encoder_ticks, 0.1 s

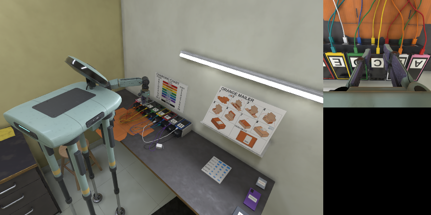R joints -47 108 85 95 -108 -93 -33, 743 -25 924, 0 -1 -100, 29 96 -1, 34. Torso joints 607. Base. Camera -475 -756 1808, 77 34 -55, 45 -89 8
1511,3271,3012,3134,818,990,1673,34,607,0,0,2048

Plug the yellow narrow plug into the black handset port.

1553,3304,2998,3095,788,966,1667,60,608,0,0,2048
